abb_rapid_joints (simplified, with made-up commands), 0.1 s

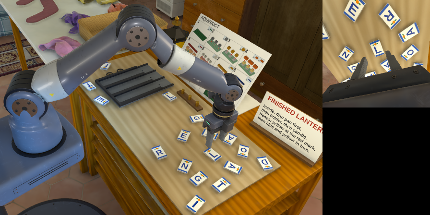R joints 38 60 59 0 61 -120, 515 -354 89, -1 0 -100, 99 -14 -1, 51. Torso joints 539. Base. Camera -203 -763 878, 56 53 -64, 72 -69 6
MoveAbsJ [37.8,59.8,59.4,-0.2,61.3,-119.6], v10, fine, tool0;
g_MoveTo 51.1;
Set_torso [539.4];
Set_base [0.0,0.0,0.0];

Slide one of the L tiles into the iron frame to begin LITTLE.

MoveAbsJ [37.6,61.4,58.4,-0.3,60.9,-123.5], v100, fine, tool0;
Set_base [0.0,-0.1,0.0];
